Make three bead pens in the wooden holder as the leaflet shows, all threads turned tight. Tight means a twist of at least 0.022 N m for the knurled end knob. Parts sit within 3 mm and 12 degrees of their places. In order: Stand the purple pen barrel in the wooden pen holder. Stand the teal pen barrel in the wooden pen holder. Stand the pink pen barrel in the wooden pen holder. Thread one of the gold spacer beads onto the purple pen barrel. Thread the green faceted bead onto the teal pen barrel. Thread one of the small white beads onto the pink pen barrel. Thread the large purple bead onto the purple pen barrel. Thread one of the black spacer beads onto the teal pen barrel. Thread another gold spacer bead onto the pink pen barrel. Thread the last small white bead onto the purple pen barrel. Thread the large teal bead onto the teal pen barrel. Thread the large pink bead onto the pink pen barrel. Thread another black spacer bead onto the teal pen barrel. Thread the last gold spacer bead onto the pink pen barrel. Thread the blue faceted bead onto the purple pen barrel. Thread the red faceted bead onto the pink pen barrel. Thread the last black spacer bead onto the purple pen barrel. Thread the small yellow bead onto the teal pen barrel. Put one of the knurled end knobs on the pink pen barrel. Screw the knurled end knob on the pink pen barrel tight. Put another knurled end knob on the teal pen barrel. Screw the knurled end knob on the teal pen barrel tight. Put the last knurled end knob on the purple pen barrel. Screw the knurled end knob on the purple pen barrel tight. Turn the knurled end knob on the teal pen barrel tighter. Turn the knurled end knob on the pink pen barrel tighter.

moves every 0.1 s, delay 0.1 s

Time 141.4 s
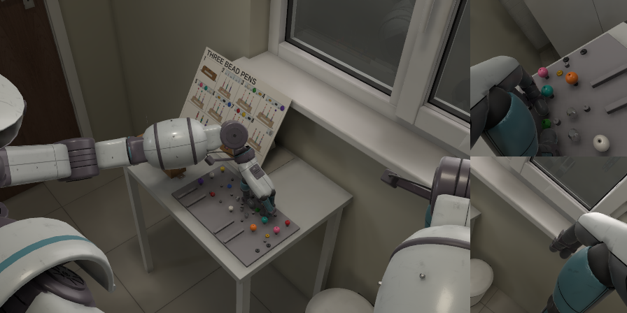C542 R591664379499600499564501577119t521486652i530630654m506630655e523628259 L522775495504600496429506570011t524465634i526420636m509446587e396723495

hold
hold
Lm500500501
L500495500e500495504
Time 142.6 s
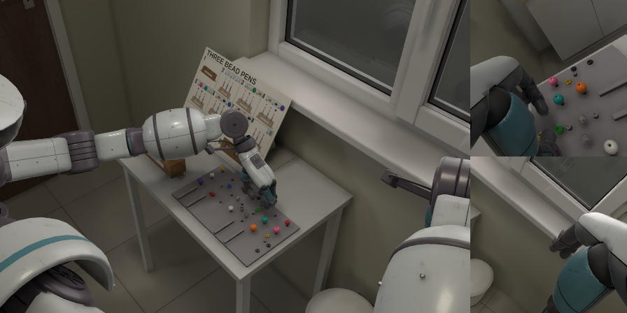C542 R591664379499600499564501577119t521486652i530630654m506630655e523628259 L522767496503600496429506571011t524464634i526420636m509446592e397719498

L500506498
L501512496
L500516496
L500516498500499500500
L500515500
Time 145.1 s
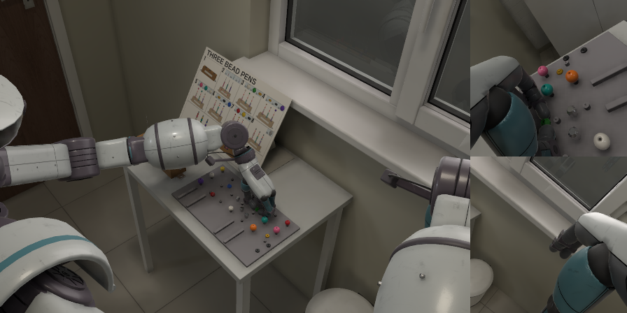C542 R591664379499600499564501577119t521486652i530630654m506630655e523628259 L522776495503600495429506570002t524459633i527428635m509446586e397723495

L500501500m500500496
Lm500499497
hold
hold
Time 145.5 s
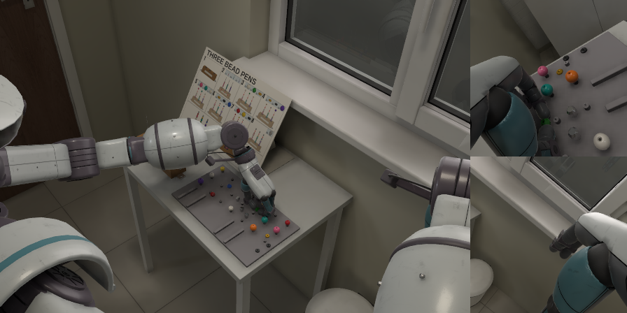C542 R591664379499600499564501577119t521486652i530630654m506630655e523628259 L522776495503600495429506570002t524459633i527428635m509446581e397723495

L500496500
L500492500
L500486500
L498483502t501497499i501504499m500499499
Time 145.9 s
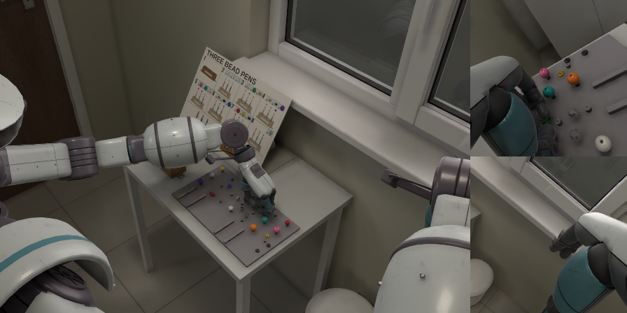C542 R591664379499600499564501577119t521486652i530630654m506630655e523628259 L522774495503600495429506570001t524458632i527428635m509445580e397722496

L489476509500498500500t500498500i500502500m500499500
L477472518499496499500t500499500m500500502
L466472527499494499500m500501504
L460475531499493499500
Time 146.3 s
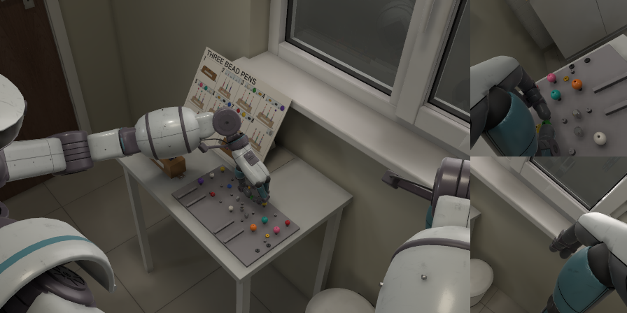C542 R591664379499600499564501577119t521486652i530630654m506630655e523628259 L518766498504600496427506568001t524458633i527429636m509445581e391720499

L458476533499492500500t501498499e456492517
L458477532499492500500t501497499i501504498e456491516
L458476532499492500500t501496499m500499499e457490514
L458477532499492500500m500499498e458491511
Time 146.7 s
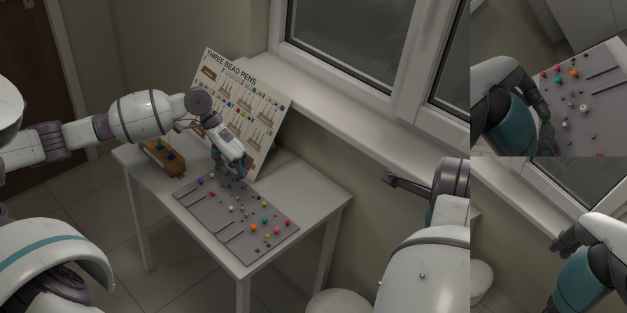C542 R591664379499600499564501577119t521486652i530630654m506630655e523628259 L500754513506600496419507558001t525458633i527429636m509446584e374718506

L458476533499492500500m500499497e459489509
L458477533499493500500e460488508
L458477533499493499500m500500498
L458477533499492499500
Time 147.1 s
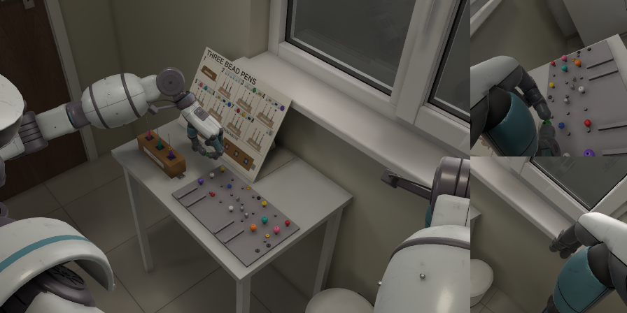C542 R591664379499600499564501577119t521486652i530630654m506630655e523628259 L482744526507600496413508549001t525458633i527429636m509444581e356713510

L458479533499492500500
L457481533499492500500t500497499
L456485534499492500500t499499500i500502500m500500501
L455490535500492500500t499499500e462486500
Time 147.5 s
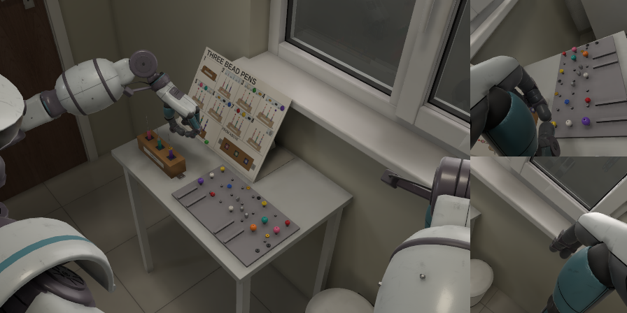C542 R591664379499600499564501577119t521486652i530630654m506630655e523628259 L465736540509600496408510539000t525455632i528432634m509445580e341709512

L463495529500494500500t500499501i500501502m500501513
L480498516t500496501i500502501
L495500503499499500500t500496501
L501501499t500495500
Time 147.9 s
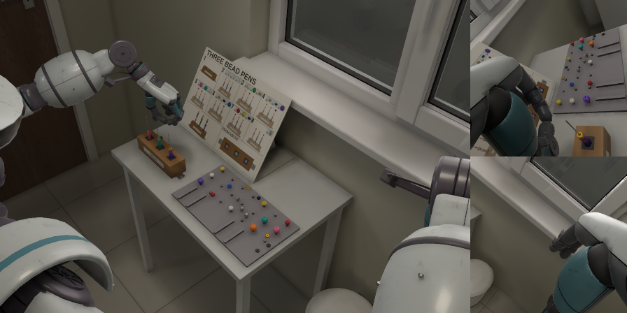C542 R590664379499600499564501577119t521486652i530630654m506630655e523628259 L453734549510599496406511532000t524453633i528434636m509446592e329705512

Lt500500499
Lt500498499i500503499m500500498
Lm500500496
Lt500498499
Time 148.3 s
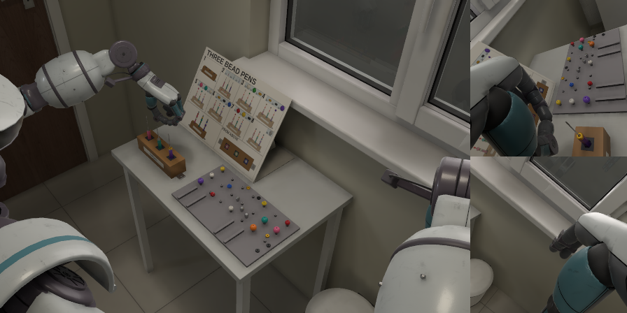C542 R591664379499600499564501577119t521486652i530630654m506630655e523628259 L453734549510599496406511532000t524452633i528435636m509446592e329705512

Lm500500496
hold
L498498507500499500500t500500499i500500499
L495495517500497501500t500506501i499493500m500500502
L490491530501495501500t500511501i498486500
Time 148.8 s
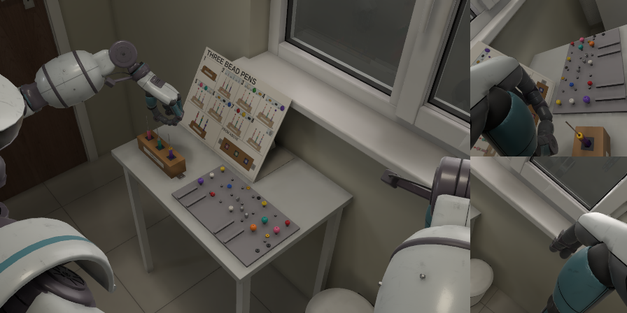C542 R591664379499600499564501577119t521486652i530630654m506630655e523628259 L453734550510599496406510532000t524452633i528435635m509446587e329705512

L487488540501494502500t500511501i498486500m500500503
L485486547501493503500t500507500m500500503
L486486549501493503500m500500503
L486486549501493503500
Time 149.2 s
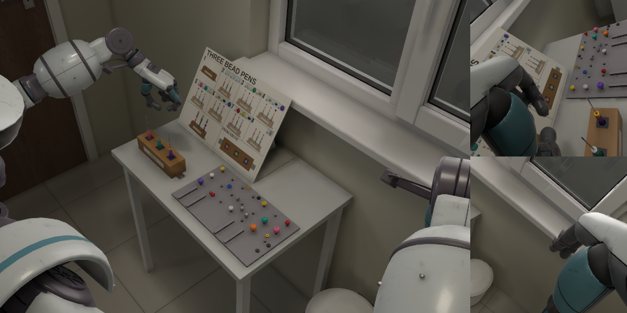C542 R591664379499600499564501577119t521486652i530630654m506630655e523628259 L448729565507600497403508524009t524463634i526421635m509446590e331701514

L485486548502493503500
L485485548502492503500
L485486549502492503500e515479510
L486486549502492503500e518477511
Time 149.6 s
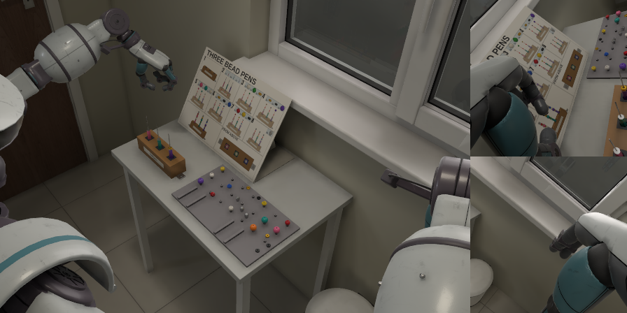C542 R591664379499600499564501577119t521486652i530630654m506630655e523628259 L442724585504600498401504514010t524463634i526420635m509446592e337694518

L486486548502493503500
L488488540501494502500
L491490531501495502500
L495494518
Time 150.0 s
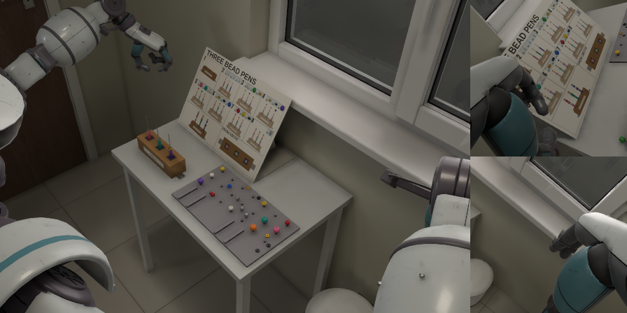C542 R591664379499600499564501577119t521486652i530630654m506630655e523628259 L436719602501600499400501505010t524463634i526420635m509446592e345686522

L499497507
hold
hold
L500511495501503500500
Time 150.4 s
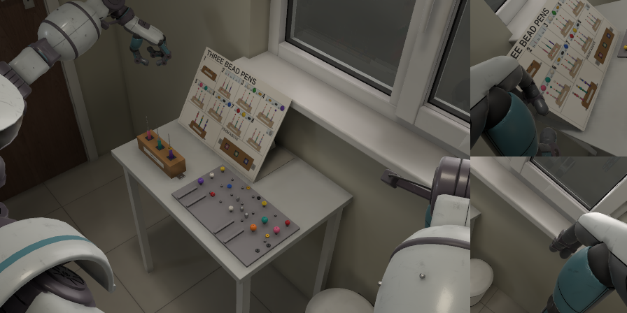C542 R591664379499600499564501577119t521486652i530630654m506630655e523628259 L435717608500600499400500502010t524463634i526420635m509446592e348683523

L501522489500506500500
L502536482500510499500
L504542478500513498500
L503550476499514498500
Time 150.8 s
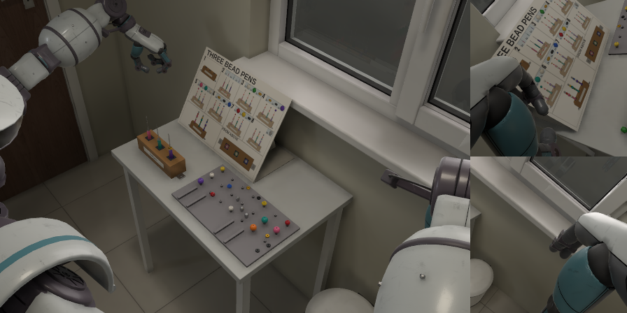C542 R591664379499600499564501577119t521486652i530630654m506630655e523628259 L435724604500600500400500510010t524463634i526420635m509446592e347688521

L503549475499514498500e498522493
L503549475499515499500e500520492
L503549475499515499500e502519492
L503549476499515499500
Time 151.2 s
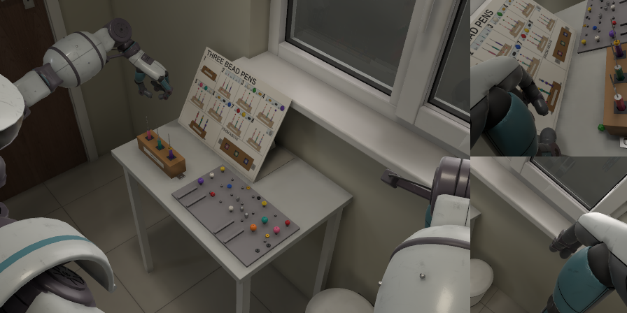C542 R591664379499600499564501577119t521486652i530630654m506630655e523628259 L436744594502600500405502530010t524463634i526420635m509446592e345697518

L503546477499514498500
L503538481499511499500
L502527486499508499500
L501514492
